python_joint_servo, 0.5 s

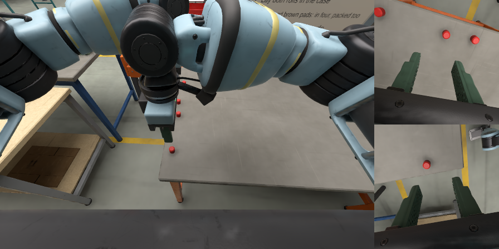R joints 126 6 -82 101 99 -97 7, 395 47 194, 0 -1 -100, -100 2 0, 45. L joints 128 11 -89 70 97 -95 -31, 581 40 197, 1 0 -100, 100 0 1, 46. Torso joints 385. Base. Head 0 53. Camera 196 0 479, 60 0 -80, 0 -100 0
right.servo_j([2.191, 0.106, -1.433, 1.769, 1.721, -1.701, 0.125])
right.gripper.move(0.045)
left.servo_j([2.234, 0.195, -1.557, 1.215, 1.700, -1.661, -0.546])
left.gripper.move(0.046)
torso.move(0.385)
base.move(0.000, 0.000, 0.000)
head.move(0.001, 0.925)

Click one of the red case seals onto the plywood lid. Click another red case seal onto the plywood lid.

right.servo_j([2.191, 0.105, -1.433, 1.770, 1.722, -1.701, 0.126])
left.servo_j([2.234, 0.196, -1.557, 1.218, 1.700, -1.661, -0.545])
base.move(-0.001, 0.032, 0.001)
